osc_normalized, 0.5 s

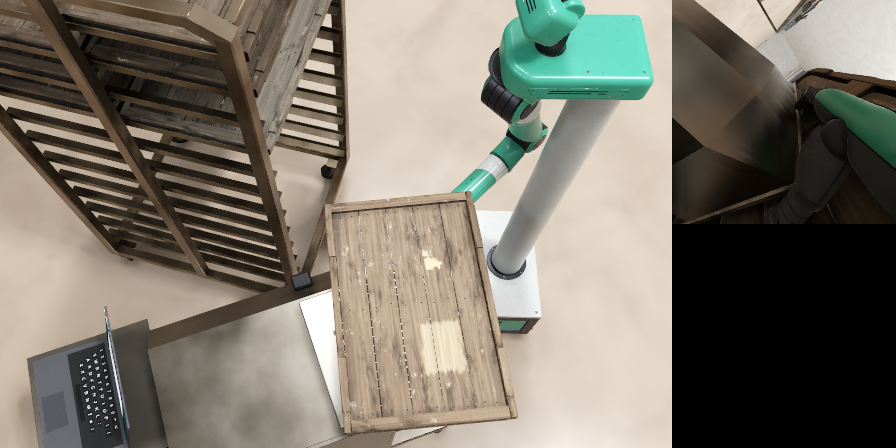R 296 359 1012, 70 59 40, -62 78 -6, 119, tips 21 -45 130, 30 160 130, 9 161 131. Camera 434 1003 2758, 5 -43 -90, -100 -4 -4

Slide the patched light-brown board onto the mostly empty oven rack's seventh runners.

[-0.040, -0.129, 0.096, 0.009, -0.016, -0.156, -0.99, -0.010, -0.002, -0.001, 0.000, 0.000, 0.000, -0.013, -0.013, 0.003]
